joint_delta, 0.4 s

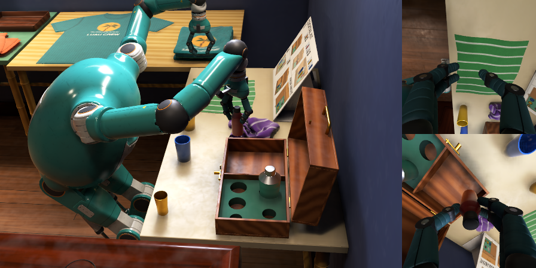R joints 135 56 -73 86 -72 103 103, 538 -102 988, 1 0 -100, -77 64 0, 29, tips 0 -23 145, 12 23 146, -12 24 146. L joints 126 123 -71 120 -65 105 30, 345 430 972, 0 0 -100, 100 1 0, 35, tips 0 27 145, 12 -26 146, -12 -26 146. Torso joints 326. Base. Camera 640 -1384 1825, -14 81 -57, 99 13 -6

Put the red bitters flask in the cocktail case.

R515580455422498519341485t500513496i500490497m500489497 L499500499501499499500501t500500500i500500500m500500500 T501
